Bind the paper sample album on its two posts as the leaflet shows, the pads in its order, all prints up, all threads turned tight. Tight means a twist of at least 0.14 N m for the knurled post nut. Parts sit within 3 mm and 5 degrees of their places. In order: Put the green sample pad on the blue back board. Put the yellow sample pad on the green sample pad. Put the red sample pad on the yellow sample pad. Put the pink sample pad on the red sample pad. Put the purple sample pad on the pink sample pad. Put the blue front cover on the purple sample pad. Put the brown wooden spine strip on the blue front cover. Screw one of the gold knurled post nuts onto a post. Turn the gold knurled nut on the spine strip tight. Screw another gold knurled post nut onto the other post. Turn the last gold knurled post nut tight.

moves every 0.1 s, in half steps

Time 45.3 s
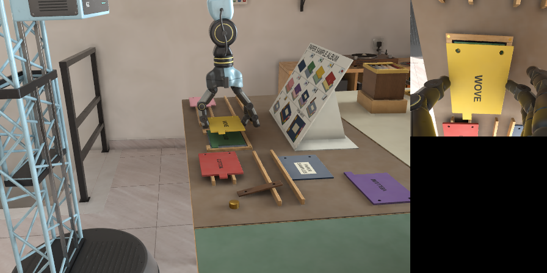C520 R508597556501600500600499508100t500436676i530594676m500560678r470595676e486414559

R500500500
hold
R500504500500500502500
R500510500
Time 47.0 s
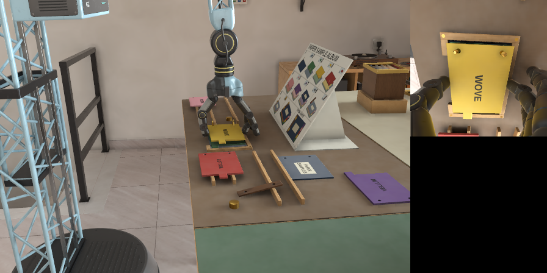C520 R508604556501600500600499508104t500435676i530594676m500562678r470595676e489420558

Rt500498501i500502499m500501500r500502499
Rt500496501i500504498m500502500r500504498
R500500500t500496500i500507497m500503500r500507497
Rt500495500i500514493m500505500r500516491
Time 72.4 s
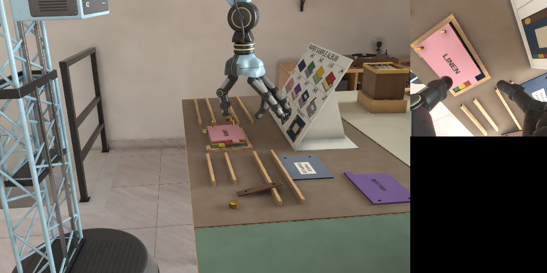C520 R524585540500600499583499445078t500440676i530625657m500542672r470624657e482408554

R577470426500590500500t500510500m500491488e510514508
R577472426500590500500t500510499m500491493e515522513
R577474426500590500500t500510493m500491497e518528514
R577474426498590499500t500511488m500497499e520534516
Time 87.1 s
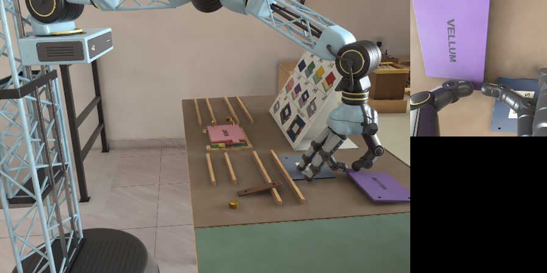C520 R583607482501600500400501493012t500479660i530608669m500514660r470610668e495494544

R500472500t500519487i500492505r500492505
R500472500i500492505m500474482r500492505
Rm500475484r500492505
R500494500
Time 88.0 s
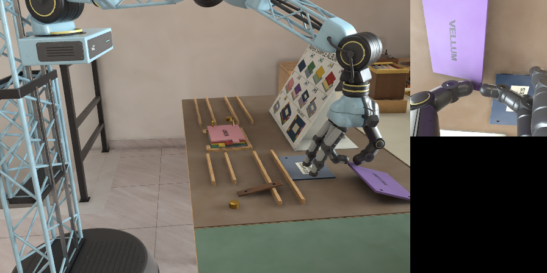C520 R583604482501600500400501493011t500478661i530599675m500512658r470598675e495491545

R500536500
R498534500m500475485r500498500
R498522500
hold
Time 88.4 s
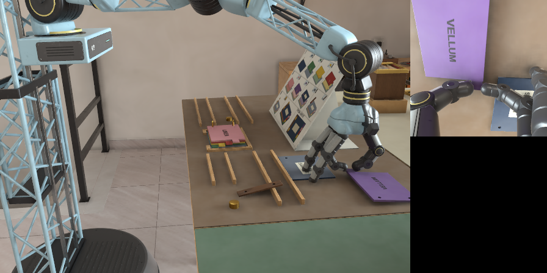C520 R583608482499600500400499493011t500479660i530599675m500514661r470598674e495497543

Rm500474482r500497502
hold
hold
Rt500515490m500479487r500497502
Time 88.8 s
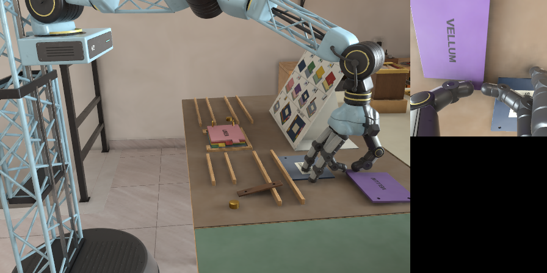C520 R583608482497600501400497493012t500480659i530599675m500514661r470598674e495499542

Rt500505497m500492496r500499500
Rt500499500m500500501r500500499
Rm500501500r500500499
Rt500499500r500500501
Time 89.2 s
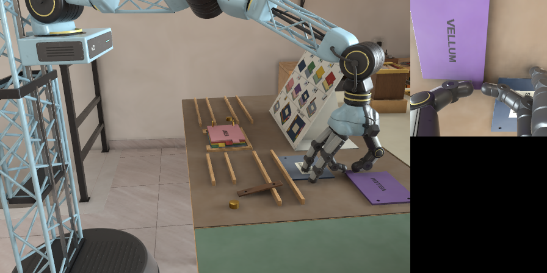C520 R583609482498600501400498493012t500479659i530599675m500514662r470599673e495499542

Rt500498500m500502499r500498501
Rt500496500m500504500r500498502
Rt500494500i500506497m500508500r500504498
Rt500493499i500516489m500509499r500514492
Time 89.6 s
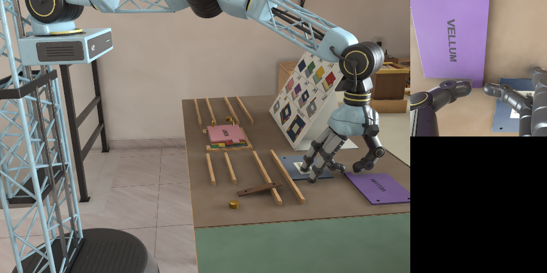C520 R583609482498600500400498493022t500475659i530603673m500520661r470602672e495498543

Rt500495499i500518488m500508499r500516491
Rt500498499i500515489r500520487
R502502500i500512491m500502500r500516487
Ri500507494r500512489
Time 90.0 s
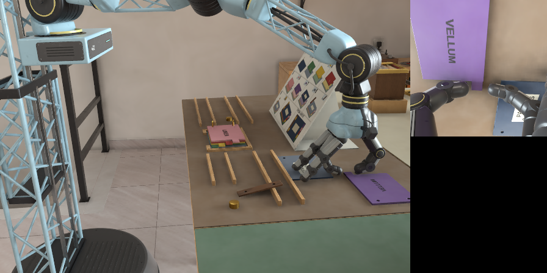C520 R583610482500600500400500493031t500472658i530621660m500526660r470624657e495497543

Rr500503497
Ri500502498
hold
Rr500501499
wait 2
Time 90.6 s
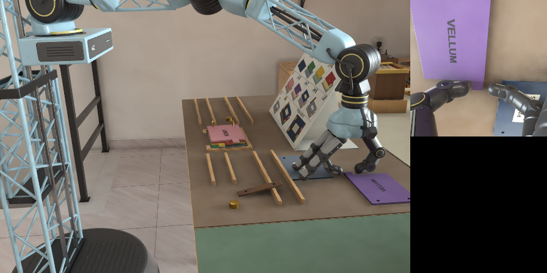C520 R583610482501600500400501493031t500472658i530624657m500526660r470624658e495496544

R500488500
R500474500
R500464500
R500464500
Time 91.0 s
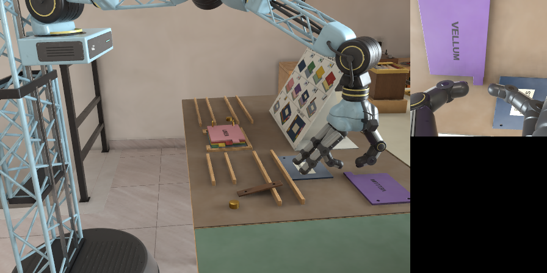C520 R583605482501600500400501493031t500472658i530624657m500526660r470624658e495493545

R500468500
R500474500
R500484500
hold
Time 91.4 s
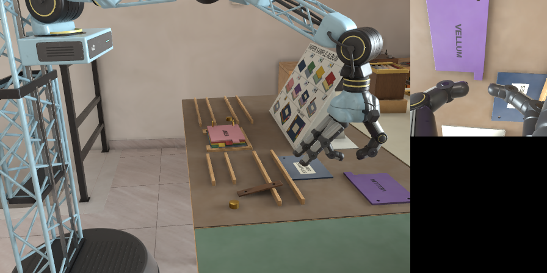C520 R583600482501600500400501493031t500472658i530624657m500526660r470624658e495489545

hold
hold
hold
R498516500
R498534500
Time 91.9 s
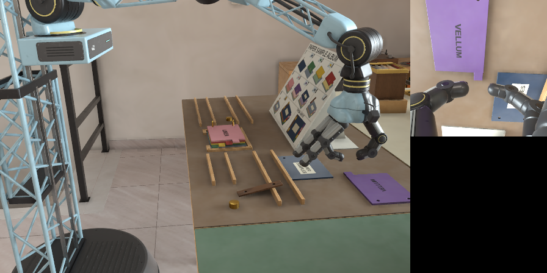C520 R583601482501600500400501493031t500472658i530624657m500526660r470624658e495489545

R498544500500502500500
R500536500
R498530500
R500524500
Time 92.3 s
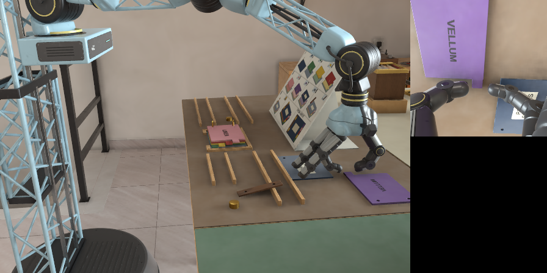C520 R583609482501600500400501494031t500472658i530624657m500526660r470624658e495495544

R500514500
hold
Rt500501500
hold
Rt500502500m500498500r500501499
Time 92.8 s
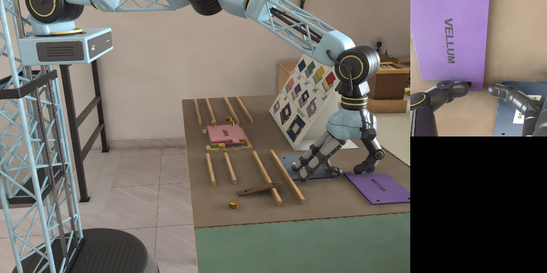C520 R583611482501600500400501494031t500472658i530624657m500526660r470624658e495497544

R502498500t500505500m500495500
R502494500500500500500m500495500
Rt500504500m500495500
Rt500503500m500495500r500501499
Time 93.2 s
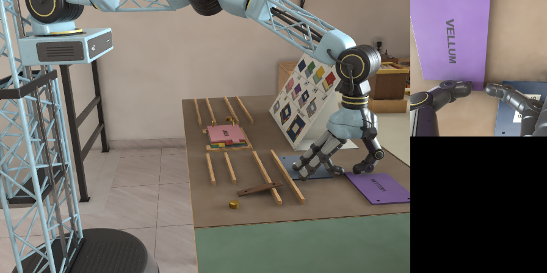C520 R583610482501600500400501494021t500476658i530624657m500521660r470623658e495497543

Rt500503500m500495500
Rt500503500m500495500
Rt500504500m500495500
Rt500504500m500495500
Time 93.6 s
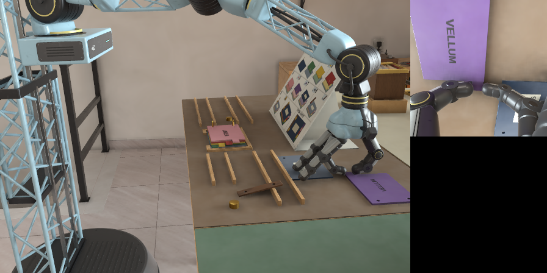C520 R583610482501600500400501494013t500479658i530624657m500515661r470623659e495496544

Rt500500499m500499499
Rt500506496i500497503m500489494r500500499
Rt500512492i500493506m500480486r500497503
R500498500t500517489m500473481r500493505
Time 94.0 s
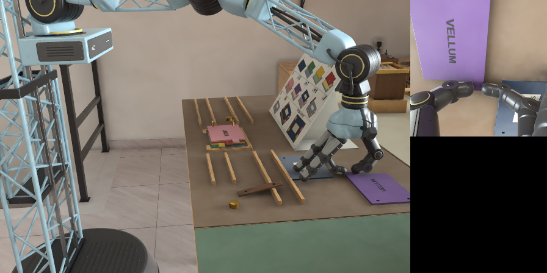C520 R583610482501600500400501494012t500480658i530620661m500515661r470620661e495496544

R500496500i500492506r500492506
R500496500t500518489i500492506m500471481r500492506
R500494500i500492506r500492506
R500490500i500492505r500492505
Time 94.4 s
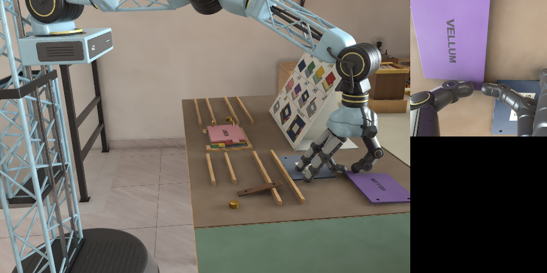C520 R583609482500600500400500494012t500480659i530611668m500514661r470614666e495496544

R502482500i500492505r500492505
R502474501t500519488i500492505r500492505
R500470500i500492505r500492505
R500472500t500520487i500494503m500473481r500492505
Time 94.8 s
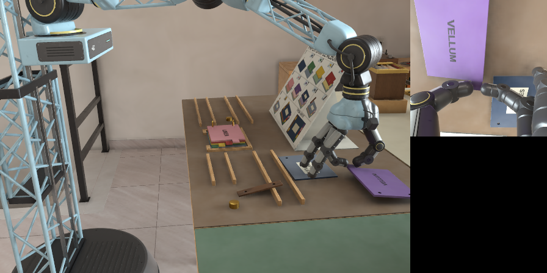C520 R583604482501600500400501494011t500479660i530601674m500513660r470604672e495492544

R498484499t500520486r500493504
R500494500
Ri500497501m500474483
hold
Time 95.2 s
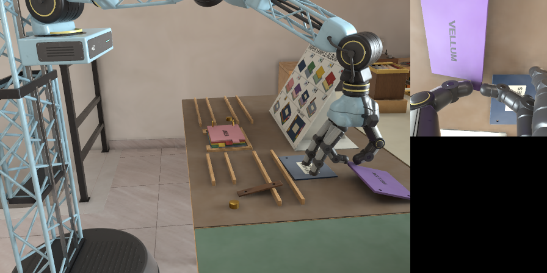C520 R583603482501600500400501494011t500478661i530597675m500512659r470599675e495491545

R500500500t500521485i500496501m500476485r500499500
R500512500
R500526500
R500536500t500521484r500497501
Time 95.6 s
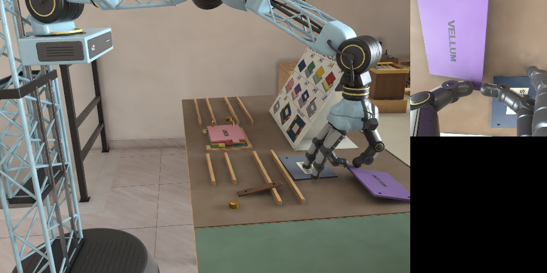C520 R583606482501600500400501494011t500479660i530594676m500513660r470597675e495492544

R500534500
R500520500
Rm500474482
R498516500
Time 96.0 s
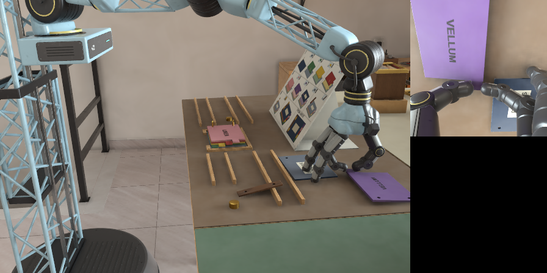C520 R583608482498600500400498494011t500479660i530594676m500514661r470598674e495498543

hold
R500514500t500515490m500479487r500498501
Rt500505497m500492496r500499500
Rt500499500m500499500r500501500
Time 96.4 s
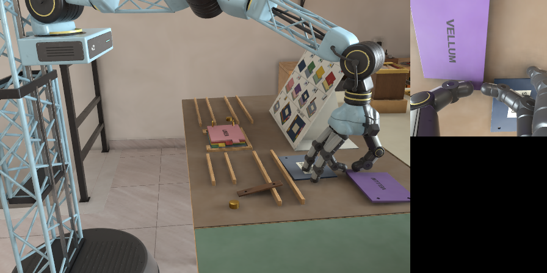C520 R583608482497600500400497494012t500479660i530594676m500514662r470598674e495498542

Rm500501500r500500501
Rt500499500r500500501
Rt500498500m500502500r500498501
Rt500497500i500504498m500504500r500501499
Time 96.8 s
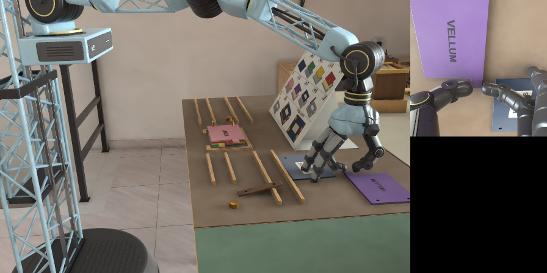C520 R583608482497600500400497494014t500478659i530594676m500515662r470600674e495498542

Rt500495499i500507496m500508499r500507496
Rt500493499i500517491m500510499r500513492
Ri500522487m500508499r500520486
Rt500498499i500522485r500517488
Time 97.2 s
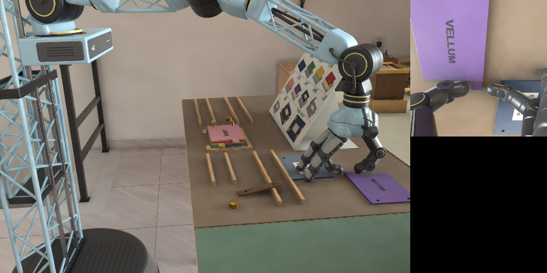C520 R583610482499600500400499494030t500472658i530614665m500525661r470616663e495498543

Ri500513490r500515488
Ri500507494r500507494
Rr500502499
Rr500499501
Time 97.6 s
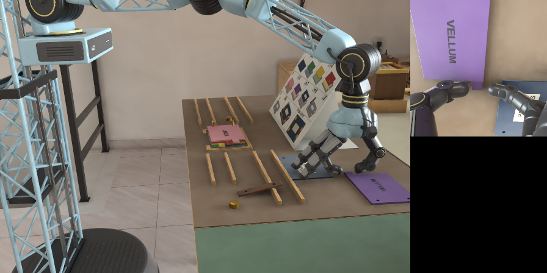C520 R583610482501600500400501494031t500472658i530624657m500526661r470626655e495496543

hold
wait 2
R500488500
R500476500
R500464500
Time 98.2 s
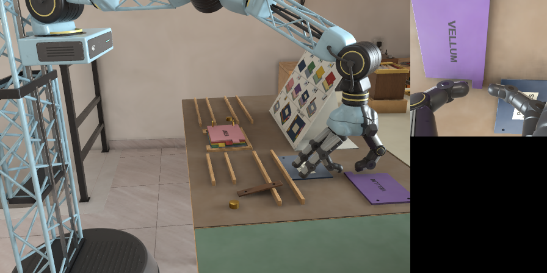C520 R583608482501600500400501494031t500472658i530624657m500526661r470625657e495494544

R500464500
R500468500
R498474499
R500482498
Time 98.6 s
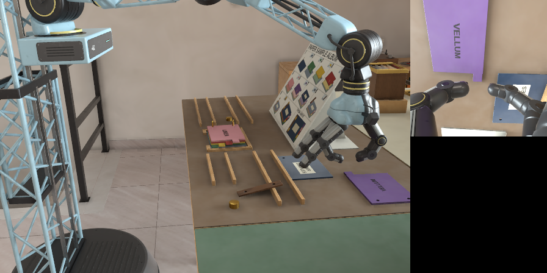C520 R583601482501600500400501494031t500472658i530624657m500526661r470625657e495489545

hold
R500502500
hold
R500502500
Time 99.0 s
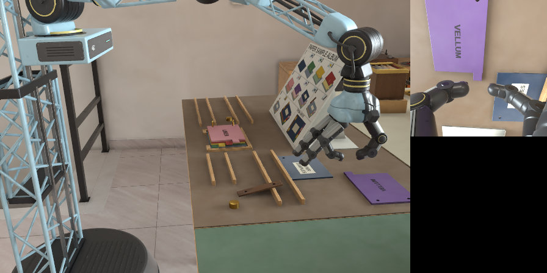C520 R583600482501600500400501494031t500472658i530624657m500526661r470625657e495489545

R500518502
R500534502
R500542502500502500500
R500538502
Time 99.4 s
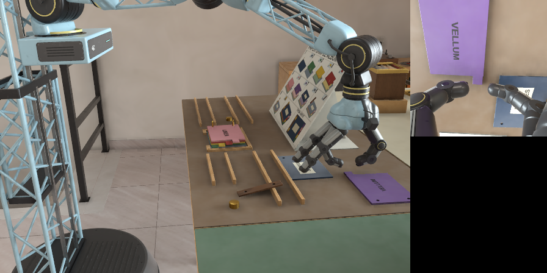C520 R583606482501600500400501494031t500472658i530624657m500526661r470625657e495493544

R500534502
R502526501
R500514500
hold
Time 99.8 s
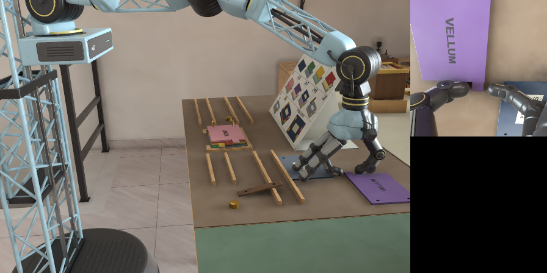C520 R583611483500600500400500495030t500472658i530624657m500525660r470625657e495498543

hold
hold
R500498500t500503500m500496500
Rt500505500m500495500
R500498500m500495500
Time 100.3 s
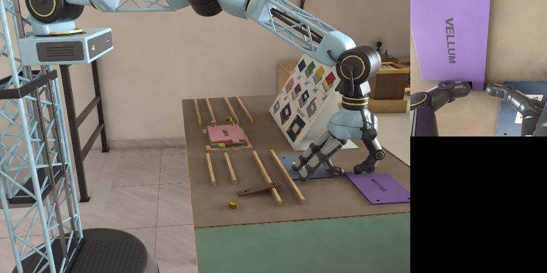C520 R583611483501600500400501495024t500475658i530624657m500522660r470625657e495497543

R499498502t500504500m500495500
Rt500503500m500495500
Rt500503500m500495500
Rt500503500m500495500
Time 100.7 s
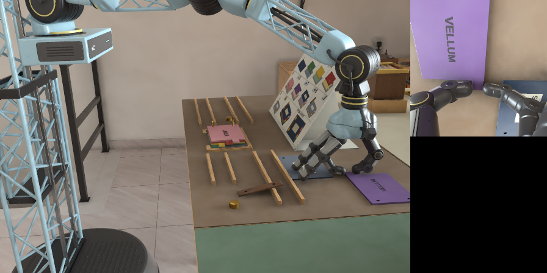C520 R583611483501600500400501495015t500478658i530624657m500516660r470625657e495496544

Rt500504500m500495500
Rt500504500m500498500
Rt500503498i500500501m500495497r500499501
R500500500t500509494i500497503m500484490r500494505
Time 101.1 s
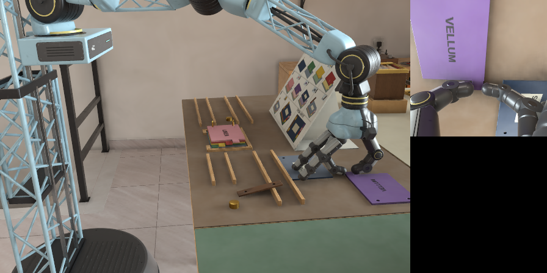C520 R583611483501600500400501495012t500480659i530625657m500515661r470624657e495496544

Rt500515490i500493506m500475483r500493506
R500496500t500517489i500493506m500473481r500492506
R500494500t500518489i500492506m500472481r500492506
R500492500i500492506r500492506
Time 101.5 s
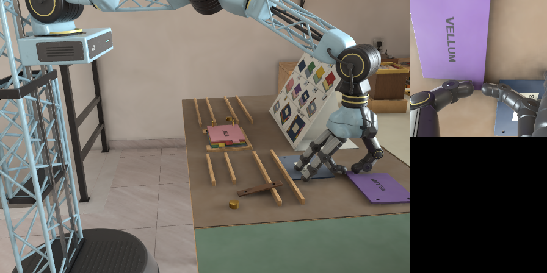C520 R583610483500600500400500495012t500480659i530616664m500515660r470617663e495496544

R500490500i500492506r500492506
R500482500i500492505r500492505
R500476500i500492505r500492505
R500472500i500492505r500492505
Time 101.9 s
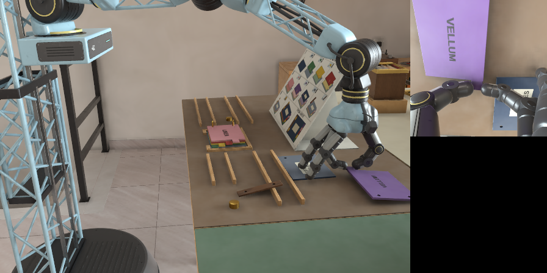C520 R583606483501600500400501495012t500479660i530606671m500514660r470608669e495493544

R500474500t500519487i500492505m500473482r500492505
R500482500i500493504r500492505
Ri500496502r500491504
Rr500492504
